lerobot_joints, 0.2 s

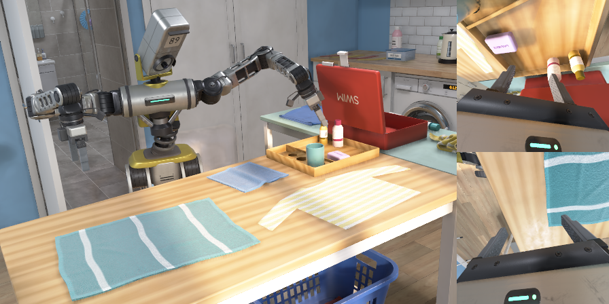R joints 106 45 -91 72 -82 104 -78, 521 -308 201, 0 0 -100, 96 28 0, 110. L joints 41 117 -48 108 83 -73 77, 287 614 147, 11 42 -90, -96 27 1, 70. Torso joints 381. Base. Camera 1960 -198 650, -92 23 -32, 26 96 -7
{"right_j1.pos": 106.4, "right_j2.pos": 45.5, "right_j3.pos": -90.8, "right_j4.pos": 72.2, "right_j5.pos": -82.1, "right_j6.pos": 103.7, "right_j7.pos": -78.4, "right_grip.pos": 100, "left_j1.pos": 40.6, "left_j2.pos": 117.3, "left_j3.pos": -47.9, "left_j4.pos": 108.0, "left_j5.pos": 82.9, "left_j6.pos": -73.4, "left_j7.pos": 77.2, "left_grip.pos": 63, "t1.pos": 381.4, "forward.pos": 0.0, "left.pos": 0.0, "turn_left.pos": 0.0}

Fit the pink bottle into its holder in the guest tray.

{"right_j1.pos": 106.4, "right_j2.pos": 45.4, "right_j3.pos": -90.8, "right_j4.pos": 72.2, "right_j5.pos": -82.1, "right_j6.pos": 103.7, "right_j7.pos": -78.4, "right_grip.pos": 100, "left_j1.pos": 43.2, "left_j2.pos": 121.8, "left_j3.pos": -55.6, "left_j4.pos": 103.8, "left_j5.pos": 85.4, "left_j6.pos": -68.6, "left_j7.pos": 72.5, "left_grip.pos": 63, "t1.pos": 381.4, "forward.pos": 0.0, "left.pos": 0.0, "turn_left.pos": 0.0}
